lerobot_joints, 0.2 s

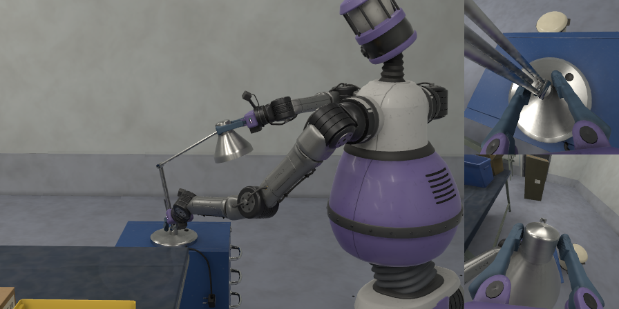R joints 85 2 -89 94 -161 59 79, 551 182 1043, 77 55 -34, 57 -82 -4, 62. L joints 36 11 -9 43 -133 35 -44, 717 274 672, 72 -29 -64, -38 -93 -1, 36. Torso joints 201. Camera -881 1511 1468, 70 -67 -26, -69 -72 0
{"right_j1.pos": 85.2, "right_j2.pos": 2.2, "right_j3.pos": -89.5, "right_j4.pos": 93.8, "right_j5.pos": -161.0, "right_j6.pos": 58.6, "right_j7.pos": 78.9, "right_grip.pos": 62, "left_j1.pos": 36.2, "left_j2.pos": 10.7, "left_j3.pos": -8.7, "left_j4.pos": 42.9, "left_j5.pos": -133.2, "left_j6.pos": 35.1, "left_j7.pos": -44.0, "left_grip.pos": 36, "t1.pos": 201.4}

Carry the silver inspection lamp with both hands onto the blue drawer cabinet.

{"right_j1.pos": 85.2, "right_j2.pos": 2.2, "right_j3.pos": -89.5, "right_j4.pos": 93.7, "right_j5.pos": -160.8, "right_j6.pos": 58.6, "right_j7.pos": 78.9, "right_grip.pos": 89, "left_j1.pos": 36.1, "left_j2.pos": 10.6, "left_j3.pos": -8.6, "left_j4.pos": 42.8, "left_j5.pos": -133.4, "left_j6.pos": 35.3, "left_j7.pos": -43.5, "left_grip.pos": 57, "t1.pos": 201.4}
